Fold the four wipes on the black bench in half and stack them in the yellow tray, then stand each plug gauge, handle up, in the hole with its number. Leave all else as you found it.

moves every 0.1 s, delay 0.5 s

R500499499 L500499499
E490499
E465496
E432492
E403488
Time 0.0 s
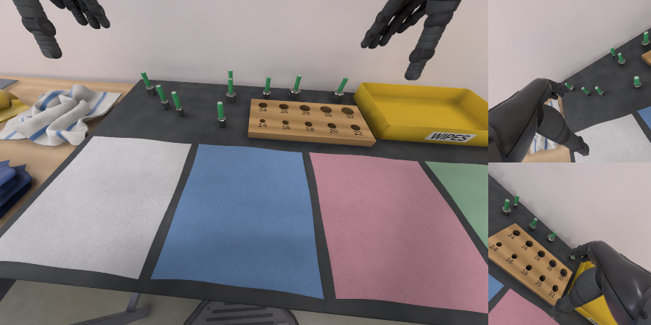C553 R557524324500600500495500600096t515488623i521606624m504606625r487607622l472604602e615515263 L443517320500600500505500400096t515512623i521394624m504394625r487393622l472396602e387506254 E497533

E390487
E397488
E425491
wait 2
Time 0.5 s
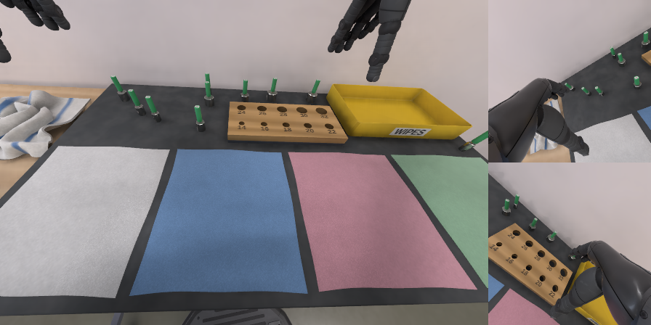C552 R542524331500600500480500598096t515488623i521606624m504606625r487607622l472604602e609516279 L430518310500600500520500402096t515512623i521394624m504394625r487393622l472396602e385507237 E488532

hold
hold
hold
hold
hold
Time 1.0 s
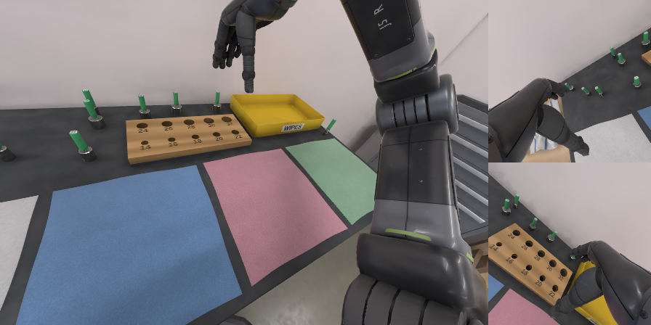C544 R498527339500600500443500582096t515488623i521606624m504606625r487607622l472604602e580518317 L403520276500600500557500418096t515512623i521394624m504394625r487393622l472396602e390509191 E463529

E491502
E467504
E433508
E399512
E375515
E366516
E374515
E399512
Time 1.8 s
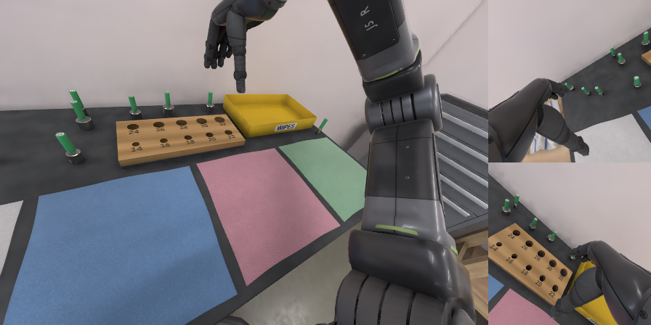C544 R493527339500600500440500580096t515488623i521606624m504606625r487607622l472604602e576519321 L401521271500600500560500420096t515512623i521394624m504394625r487393622l472396602e392510186 E461529

E435508
hold
hold
hold
hold
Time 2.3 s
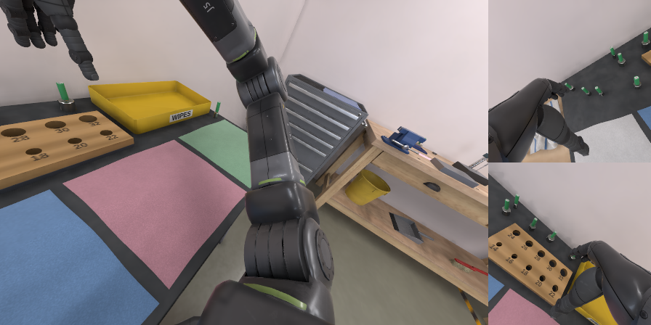C536 R431530317500600500405500532096t515488623i521606624m504606625r487607622l472604602e510521349 L394523209500600500595500469096t515512623i521394624m504394625r487393622l472396602e435512134 E427533

hold
hold
E501500
E513505
E536513
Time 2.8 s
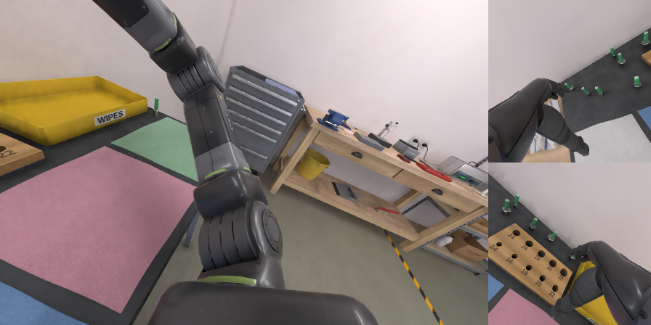C533 R413531298500600500400500508096t515488623i521606624m504606625r487607622l472604602e481522348 L402524185500600500600500492096t515512623i521394624m504394625r487393622l472396602e459513122 E414534

E568525
E601537
E630547
E650554
E660557
E659558
E649554
E629547
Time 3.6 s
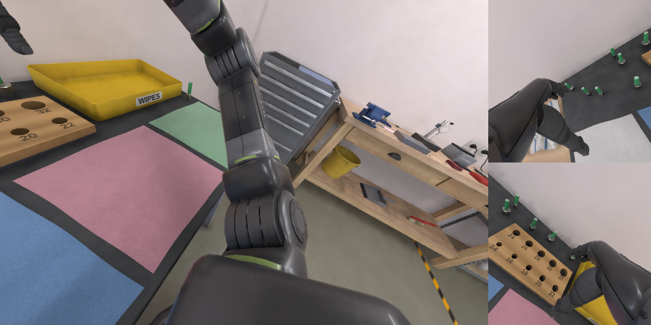C542 R430528317500600500405500531096t515488623i521606624m504606625r487607622l472604602e508519350 L393521210500600500595500469096t515512623i521394624m504394625r487393622l472396602e435510135 E427539

E600536
E565523
hold
hold
hold
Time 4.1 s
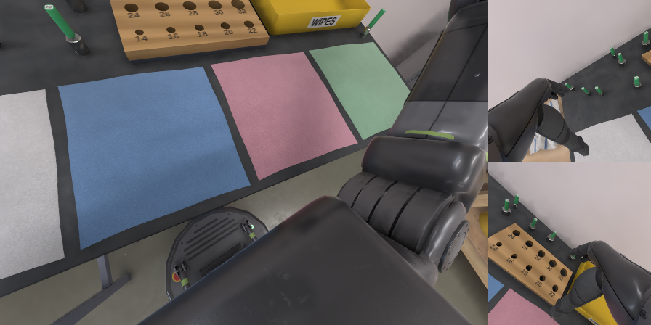C574 R520519345500600500462500592096t515488623i521606624m504606625r487607622l472604602e596510307 L415512303500600500538500408096t515512623i521394624m504394625r487393622l472396602e384501223 E476557

hold
hold
hold
hold
E511496
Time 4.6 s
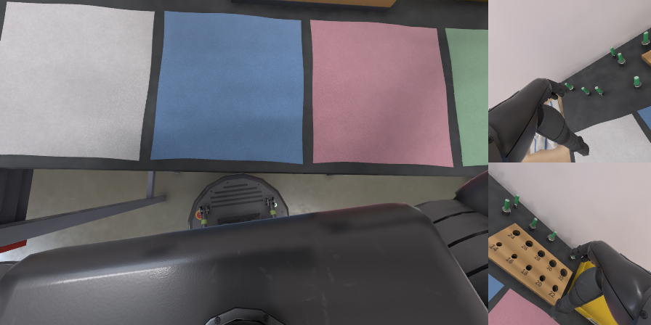C583 R549517338500600500488500599096t515488623i521606624m504606625r487607622l472604602e612509281 L436511326500600500512500401096t515512623i521394624m504394625r487393622l472396602e386500256 E493563

E535487
E569473
E603460
E629449
E644444
E644444
E628450
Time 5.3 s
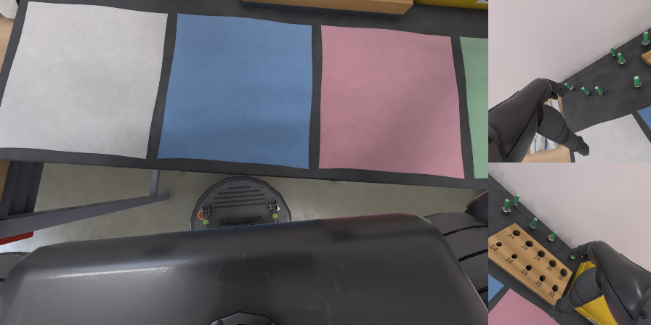C582 R556517334500600500495500600096t515488623i521606624m504606625r487607622l472604602e615509272 L443511329500600500506500400096t515512623i521394624m504394625r487393622l472396602e387500264 E497561

E600461
E563475
hold
hold
hold
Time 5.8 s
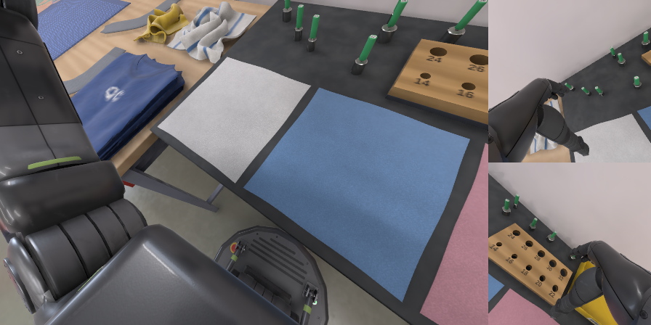C561 R604521275500600500555500584096t515488623i521606624m504606625r487607622l472604602e615513191 L509515339500600500445500416096t515512623i521394624m504394625r487393622l472396602e426504319 E535547

hold
hold
hold
hold
B496507495
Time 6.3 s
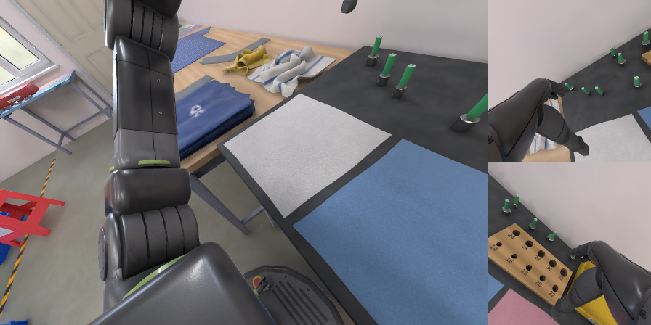C550 R611524242500600500576500565096t515488623i521606624m504606625r487607622l472604602e598516158 L539518330500600500424500435096t515512623i521394624m504394625r487393622l472396602e453507334 E551540

B490520486
B483535476
B479545470
B477549467
B479545469
B484533477
B491517488
hold
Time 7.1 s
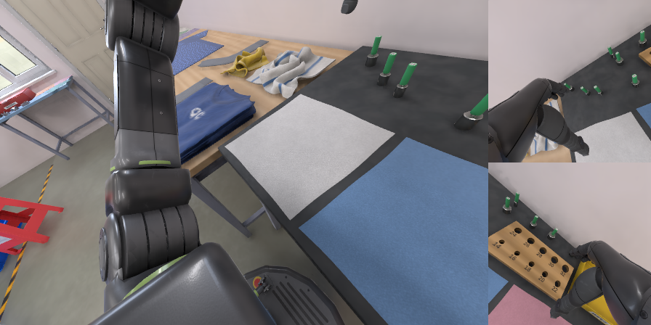C550 R610524242499600500576501565096t515488623i521606624m504606625r487607622l472604602e596515159 L538517330499600500424500435096t515512623i521394624m504394625r487393622l472396602e451507335 E552540

hold
hold
hold
hold
hold
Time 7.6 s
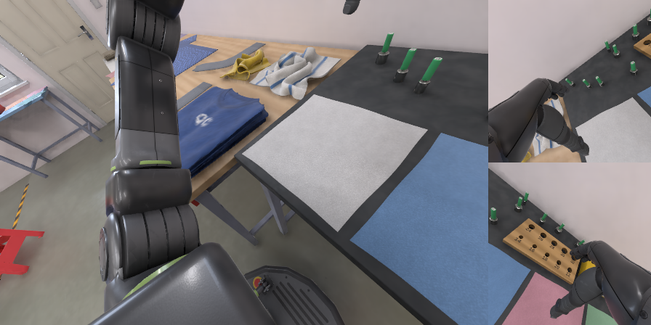C550 R612524242500600500576500565096t515488623i521606624m504606625r487607622l472604602e600516157 L539518330500600500424500435096t515512623i521394624m504394625r487393622l472396602e455507333 E552540

hold
hold
hold
hold
hold
